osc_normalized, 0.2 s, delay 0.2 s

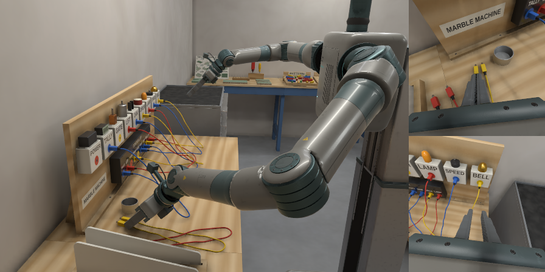R 648 -545 258, 71 0 -71, 0 -100 0, 24. L 725 279 17, 67 -24 -71, -34 -94 0, 3. Base. Camera 439 1114 583, 8 -95 -31, -100 -8 1

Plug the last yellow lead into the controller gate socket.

[0.002, 0.001, -0.001, 0.000, 0.000, 0.000, 0.63, 0.009, 0.040, 0.045, 0.001, -0.012, 0.077, 0.99, 0.000, 0.000, 0.000]
